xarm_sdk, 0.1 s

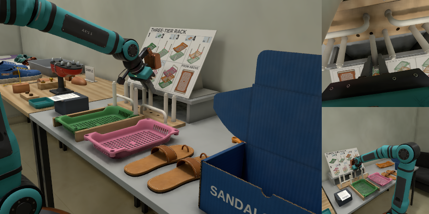R 626 187 897, 57 19 -80, -32 95 0, 16. Base. Camera 91 -925 1195, 44 85 -29, 89 -46 1
arm.set_servo_cartesian([625.5, 187.2, 896.6, -179.7, 37.1, -161.3])
arm.set_gripper_position(125)
base.move(0.0, 0.0, 0.0)

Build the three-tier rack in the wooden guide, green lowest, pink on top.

arm.set_servo_cartesian([592.1, 195.6, 927.4, -180.3, 37.1, -159.1])
arm.set_gripper_position(0)
base.move(0.0, 0.1, 0.0)
